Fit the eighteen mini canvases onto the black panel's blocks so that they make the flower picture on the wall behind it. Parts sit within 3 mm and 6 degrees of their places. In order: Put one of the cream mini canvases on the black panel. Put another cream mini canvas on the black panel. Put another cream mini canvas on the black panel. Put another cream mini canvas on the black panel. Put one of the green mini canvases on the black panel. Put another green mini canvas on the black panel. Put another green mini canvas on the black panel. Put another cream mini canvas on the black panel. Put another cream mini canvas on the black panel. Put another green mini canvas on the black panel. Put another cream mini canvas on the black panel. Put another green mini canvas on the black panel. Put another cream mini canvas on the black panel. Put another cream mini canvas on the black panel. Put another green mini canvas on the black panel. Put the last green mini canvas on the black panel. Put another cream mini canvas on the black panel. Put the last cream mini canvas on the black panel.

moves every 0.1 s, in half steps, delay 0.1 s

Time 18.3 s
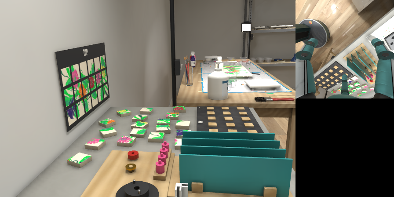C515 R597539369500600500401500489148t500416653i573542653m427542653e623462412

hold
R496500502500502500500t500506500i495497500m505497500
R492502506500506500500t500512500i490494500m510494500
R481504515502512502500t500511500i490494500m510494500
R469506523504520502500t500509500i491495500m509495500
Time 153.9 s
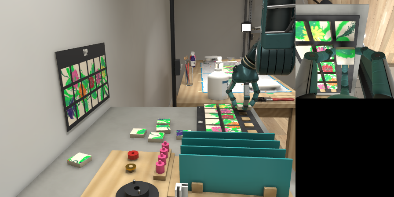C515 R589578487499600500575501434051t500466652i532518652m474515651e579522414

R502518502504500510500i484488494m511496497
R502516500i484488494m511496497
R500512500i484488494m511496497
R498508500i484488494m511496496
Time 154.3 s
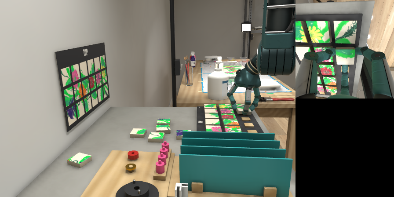C515 R589582488492600502575508434051t500466652i532518652m474515651e580522414

Ri484488494m511496496
R498504500i484488494m511496496
Ri484488494m511497496
Ri484488494m511497496
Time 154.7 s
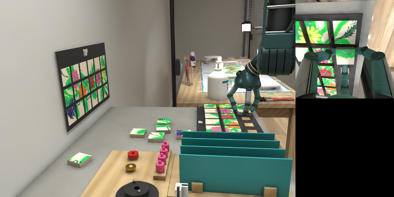C515 R589583488492600503575508434051t500467652i532518652m474515651e580522414

Ri484488494m511497496
Ri484488494m511497497
Ri484488494m511497497
Ri484488494m511497497
Ri484488494m511497497
Ri484488494m511497497
Ri484488494m511497497
Ri484488494m511497497
Ri484488494m511497497
Ri484488494m511497497
Ri484488494m511498497
Ri484488494m511498497
Ri484488494m511498497
Ri484488494m511498497
Ri484488494m511498497
Ri484488494m510498497
Ri484488494m510498497
Ri484488494m510498497
Ri484488494m510498497
Ri484488494m510498497
Ri484488494m510498497
Rt501512497i484488494m510498498
Rt501512497i484488494m510498498
Rt501512497i484488494m510499498
Rt501512496i484488494m510499497
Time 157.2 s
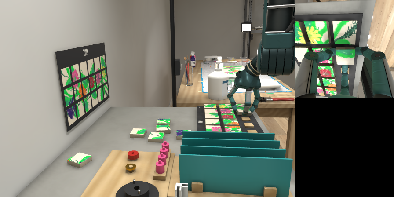C515 R589583488492600503575508434051t500467652i532518652m473515651e580522414

Rt501512496i484488494m510499497
Rt501512496i484488494m510499497
Rt501512496i484488494m510499497
Rt501511496i484488494m510499497
Rt501511496i484487494m510499497
Rt501511497i484487494m510499498
Rt501512497i484487494m510499498
Rt501512497i484487494m510499498
Rt501512496i484487494m510499497
Rt501512496i484487494m510499497
Rt501512496i484487494m510499497
Rt501511497i484487494m510499498
Rt501511497i484487494m510499498
Rt501511497i484487494m510500498
Rt501511496i485487494m510500497
Rt501512496i485487494m511500497
Rt501512496i485487494m511500497
Rt501511497i485487494m510500498
Rt501511497i484487494m510500498
Rt501511497i485487494m510500498
Rt501511496i485487493m511500497
Rt501511496i485487493m511500497
Rt501511497i485487494m511500498
Rt501511497i485487494m511500497
Rt501510497i486488495m509499498
R500502500t500505499i494495498m504500499
Rt500499500i501500500m499500500
R500500500
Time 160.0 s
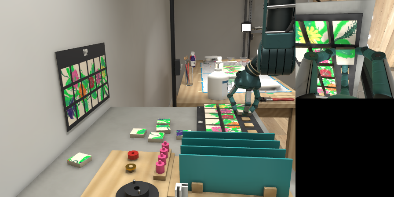C515 R589583488492600503575508434052t500466652i533519652m473516651e580522414

Rt500498500i501501500m499501500
R500494500t500497500m498501500
R498484500i501500500
R490472498500494500500
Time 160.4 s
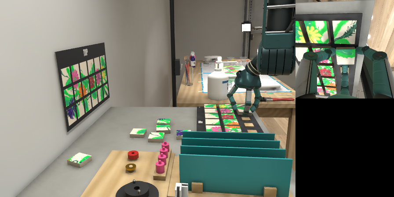C515 R589582487492600502575508434056t500465652i535520652m471517651e580522414

R478462493500484500500
R455464486502466498500i499500500
R427472479504448498500t500499500m497502500
R399484470504430496500i499499501m497502501
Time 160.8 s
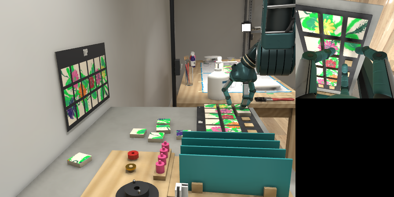C515 R582575485492600502586508449057t500463652i535520652m470517651e579522414

R383494465504418496500t500498501m497502501
R376500463504410496500
R374500462504408496500
R372500462504408498500
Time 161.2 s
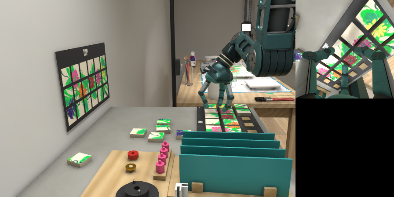C515 R557574478495600502600505508061t500461653i534519653m467519652e576523412

R372500462502408498500
R374502462506410498500
R372502462510414500500
R372502460512420505500
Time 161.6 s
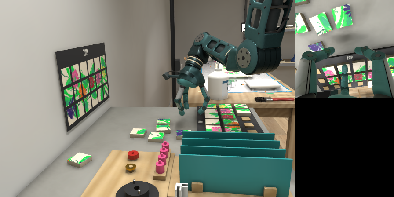C515 R530574470497600504573500568061t500461653i534519653m467519652e570522418

R374502460516422507500
R376506461516420507500
R378514463514418503500
R391522469506422496500
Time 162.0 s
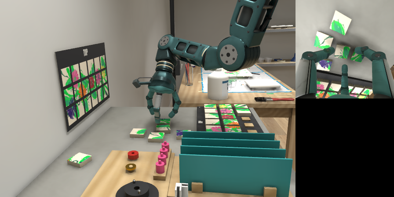C515 R503575462490599511523492597061t500461653i534519653m467519652e559519423

R411526476499430488500
R439522485491444482500
R462512492487462481500
R484506495489480485500
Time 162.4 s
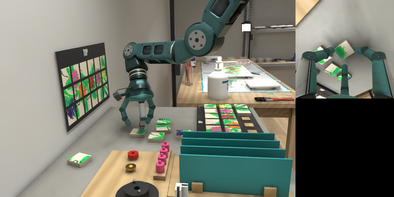C515 R486580458496600504475495597061t500461653i534519653m467519652e538509432

R498504496494492494500
R502502498498498498500
hold
hold
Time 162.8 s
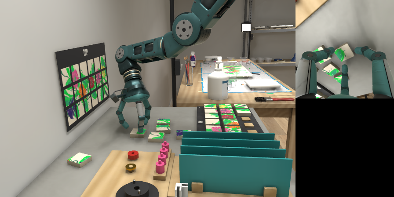C515 R485580457501600500469500595061t500461653i534519653m467519652e530502436

hold
R502510500t500498500i502501500m497501500
R502518500
R502522500
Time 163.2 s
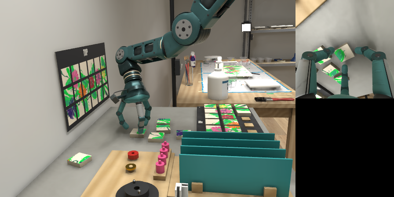C515 R485582457500600500469500595063t500460653i534520653m466520652e530502437

R500522500500500502500
R500518500
R500510500
hold
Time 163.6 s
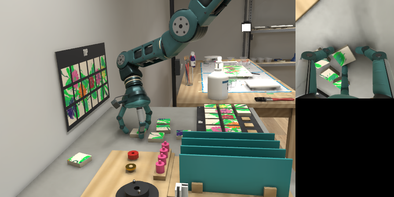C515 R485586457500600500469500595065t500459653i535520653m465520652e528500438

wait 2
Rt500506500i495497500m504498500
hold
Rt500506500m504498500
Rt500501500i499499500m501499500
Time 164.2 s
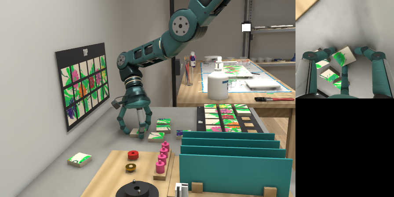C515 R485586457500600500469500595058t500463653i532519653m467519652e528499438

Rt500506498i494496498m507496498
Rt500511497i488493496m514492496
Rt500514496i484491494m518490494
Rt500513496i488493495
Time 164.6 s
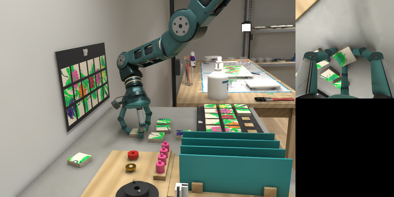C515 R485586457500600500469500595052t500465652i527516651m468519652e528499438

R500496500i489494496
R500486500
R502476500500504502500
R506468500502510504500
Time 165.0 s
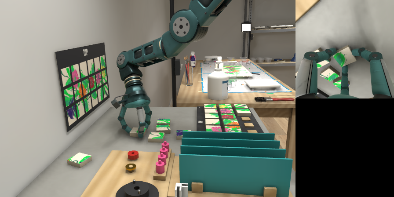C515 R485585457500600500469500595050t500466652i526515651m468518652e528500438

R516466501506520508500
R526468503511532517500
R534472503513540521500
R554478506505554512500
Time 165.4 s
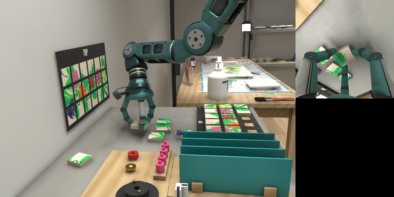C515 R488578458493600505483494598050t500466652i526515651m468518652e540510431

R576484511494568504500
R589490516484574495500
R595492518480574489500
R599496518484576489500i490495497m517489494
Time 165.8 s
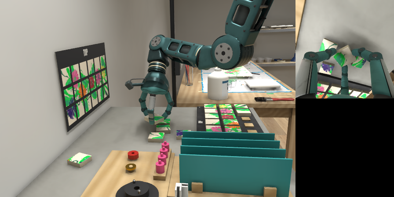C515 R503574460492599507529496596050t500466652i526515651m468518652e556518424

R601498516490580492500m517489494
R601500514494586496500i490495496m516489494
R601500514498588498500i489495496m516489494
R601500514500590498500i489495496m516489494
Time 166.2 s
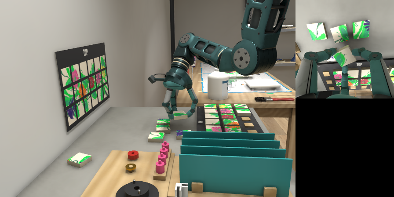C515 R524573463499600499578501563051t500466652i526515651m468518652e568522416

R601500516500590498500i490495496m516489494
R599502516500588498500i490495496m516489494
R599502516502590496500m516489494
R601502516502590496500m516488494
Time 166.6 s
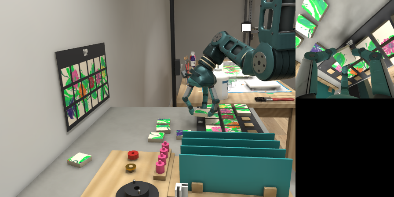C515 R546573466499600499600501501050t500466652i526515651m468518652e575523402

R601500516500588498500i490495497m516488494
R601504518500588498500i490495497m516488494
R601508518500590496500i490495497m516488494
R593512516500582496500i489495496m516488494
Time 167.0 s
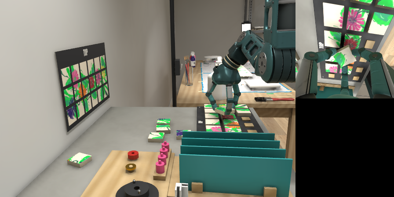C515 R567574469498600499579501439051t500466652i526515651m469518652e574523394

R579514513500570496500i489495496m516488494
R558512511500550496500i489495496m516488494
R538510508500532496500i489495496m516488494
R520508503500516498500i489495497m516488494
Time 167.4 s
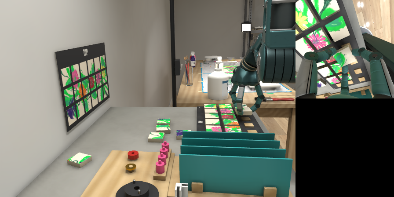C515 R584576472499600500539500408051t500466652i526515651m469518652e572522393

Ri489495497m516488494
R500502500i489496497m516488494
Ri489496496m516487494
Ri489496496m516487494
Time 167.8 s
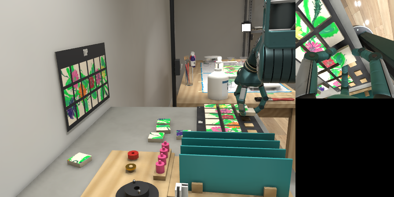C515 R587577472499600500532500405051t500466652i526515652m469518652e572522393

Ri489496496m516487494
Ri490496496m516487494
R498506502506498498500i490496496m516487493
R498516502514498497500i490496496m516487493
R498518500514498497500i490496496m516487493
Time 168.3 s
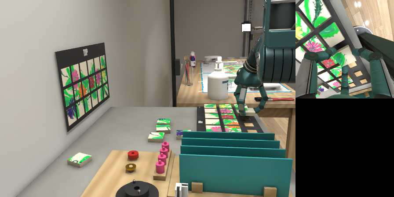C515 R587578472500600501533501405050t500466652i526515651m469518652e571522392

R498516498512500497500i490496497m515487494
R498514500508500498500i490496497m515487494
R500512500504500500500i490496497m515487494
R500508500i490496497m515487494
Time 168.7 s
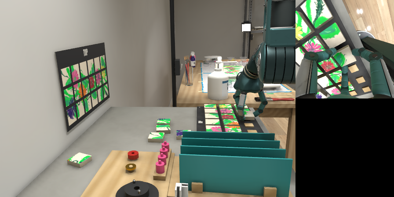C515 R586581472502599510533509406050t500466652i526515651m469518652e570522388

R500504500i490496497m515487494
Ri490496497m515487494
R500502502i490496497m515487494
Ri490496497m515487494
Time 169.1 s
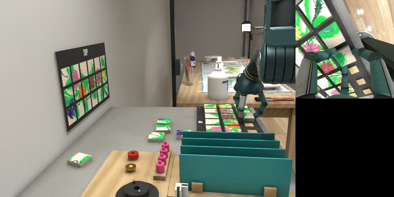C515 R586582472502599511533509406050t500466652i526515651m469518652e570522387

Ri490496497m515487494
Ri490496497m515487494
Ri490496497m515487494
Ri490496497m515487494
Ri490497497m515487494
Rt499512496i490497497m515487494
Rt499512496i490497497m515487494
Rt499512496i490497497m515487494
Rt499512496i490497497m515487494
Rt499512496i490497497m515487494
Rt499512496i491497497m515487494
Rt500509497i493498498m510491496
Rt500503499i498499499m503497499
R500500500t500499500i501500500m499500500
Rt500498500i501501500
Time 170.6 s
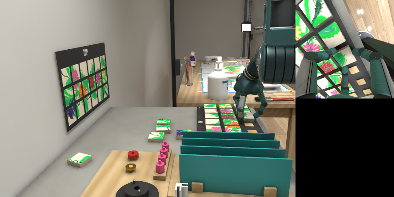C515 R586582472502599511533509406052t500466652i527515651m467519652e570522387

R500496500t500498500i502501500m499500500
R500490500t500497500i502501500m499501500
R498482500t500497500
R484470495498494500500
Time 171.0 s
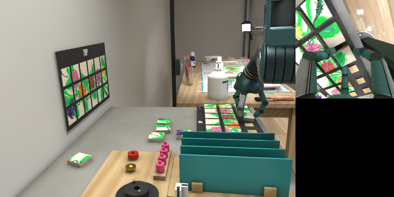C515 R586581472502599511533509406057t500463652i529517651m466520652e570521387

R464464488498486498500i503502500
R435470483498478498500i504502500m501499500
R407480480496468498500i504502501
R385490475494460498500
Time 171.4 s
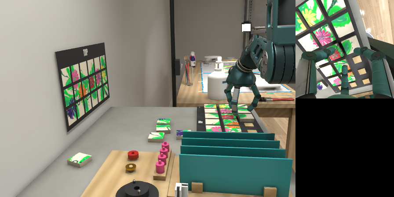C515 R576574470502600510545508411060t500462652i532518652m466520652e571521384

R371496470494456498500t500499501
R366500462494454500500
R366502454494452500500
R368502448494452500500
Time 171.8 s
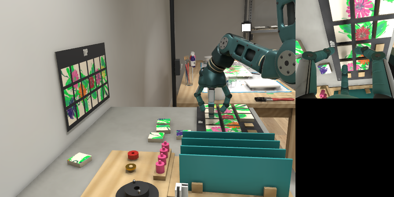C515 R549573463502600506571503430061t500461653i533519652m466519652e580521384

R368502448494454502500
R368506452494454502500
R370512458494454502500
R382522463494458502500
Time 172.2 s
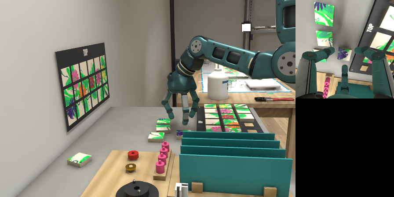C515 R521574453502600503591500458061t500461653i533519652m466519652e583522394

R397528469494464502500
R427524479496474504500
R456516488498484504500
R482510495
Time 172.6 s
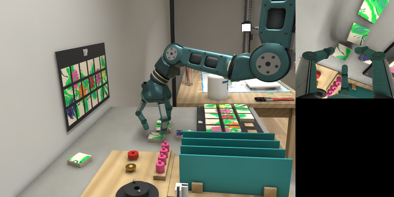C515 R502579447501600501598499480061t500461653i533519652m466519652e573523404

hold
R500502500
hold
hold
hold
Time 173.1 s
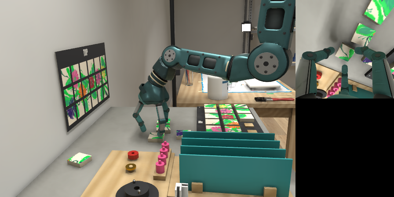C515 R501580446500600500598500482061t500461653i533519652m466519652e572523405

R500510500t500498500i502501500m498501500
R500520500498498500500
R500524502
R500522502500500500500
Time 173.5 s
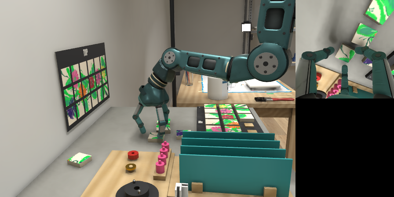C515 R501582446500600500598500482064t500459653i534520652m465520652e572523405

R500518500
R500512500
hold
hold
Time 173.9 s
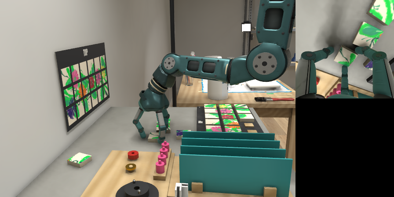C515 R501586447500600500598500482065t500459653i535520652m465520652e571523405

hold
Rt500506500i496498500m504498500
hold
Rt500506500i496498500m504498500
Rt500504500i496498500m504498500
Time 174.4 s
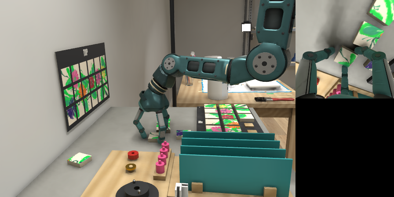C515 R500586447500600500598500482059t500463653i533519652m467519652e571523406

Rt500502499i497498499m503498499
Rt500506498i492495498m508495498
Rt500510496i486492495m514492495
Rt500511496i483490494m517490494
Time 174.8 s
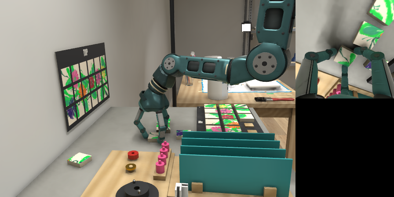C515 R501586447500600500598500482053t500468652i531518652m468518652e571523406

hold
Rt500507498
R500494500
R500486500
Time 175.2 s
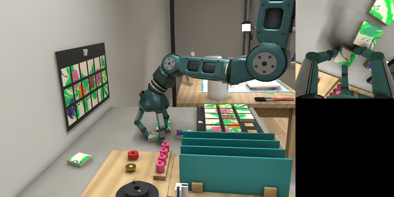C515 R501586447500600500598500482050t500471650i530518652m469518652e571523406

R498472500500496500500
R496460502500488500500
R490454508500474500500
R483456511500456500500
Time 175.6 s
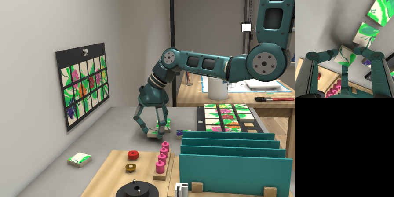C515 R500581447500600500599500486050t500471651i530518652m469518652e571523406

R477464517500438500500
R473474521498424500500
R471480521498420500500
R473484519500426500500
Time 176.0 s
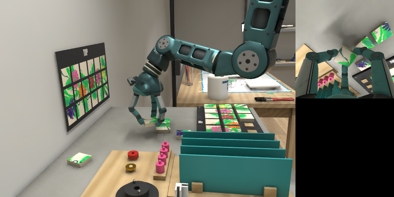C515 R496573450500600500596500528050t500471651i530518652m469518652e563522413

R481490515500444500500
R488494509500464500500i483492494m517492494
R494498504500480500500i483492494m517492494
Ri483492494m517492494
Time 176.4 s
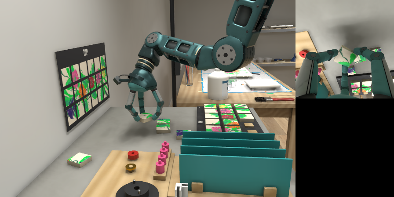C515 R491571453500600500576500565050t500471651i530518652m469518652e554519421

Ri483492494m517492495
Ri483492494m517492495
Ri483492494m517492494
Ri483492494m517492494 B498500496
Ri483492494m517492494 B491500485
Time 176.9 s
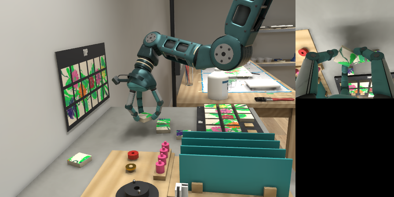C515 R491571453500600500573500568050t500471651i530518652m469518652e554518422

Ri483492494m517492494 B481501468
R506496502i482492494m517493494 B472501452
Ri482492494m517493494 B465502440
Ri482492494m517493494 B461502433
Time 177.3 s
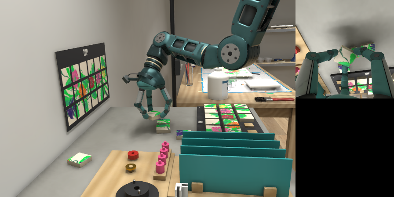C515 R502571461501600500579500562050t500471651i530518652m469518652e562518424

R504498500i482492494m517493494 B459503430
Ri482493494m517493494 B460503432
Ri482493494m517493494 B464502438
Ri482493494m517493494 B471502451
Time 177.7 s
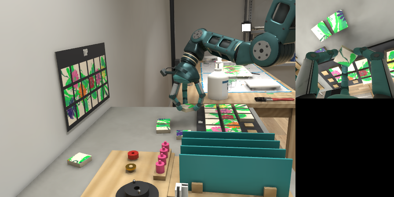C515 R535570474500600500590500544050t500471651i530518652m469518652e585518425

Ri482493494m517493494 B478501463
R496502500i482493494m517493494 B487501479
R494502500i482493494m517493494 B494500497
R492502500i482493494m518493494 B493500514
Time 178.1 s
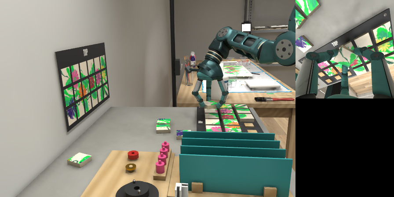C515 R553570477499600500594501533050t500471651i530518652m469518652e597518424

Ri482493494m518493494 B484500530
R500500498500498500500i482493494m518493494 B474499546
R506496492i482493494m518494494 B467499560
Ri482493494m518494494 B462498568
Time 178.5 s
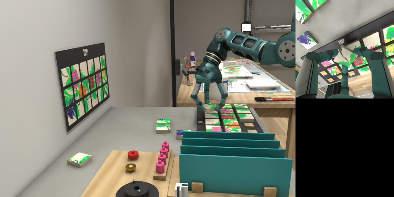C515 R550571469500600499591500541050t500471651i530518652m469518652e600518418

R504496496i482493494m518494494 B459498571
Ri482493494m518494494 B460498571
Ri482493494m518494494 B464498566
Ri482493494m518494494 B470498557
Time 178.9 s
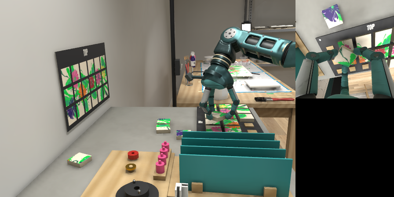C515 R551570443500600500581500558050t500471651i530518652m469518652e609518404

Ri482494494m518494494 B476499543
Ri481494494m518494494 B485499526
R498502504t500506498i481494494m518494494
Ri481494493m518494494
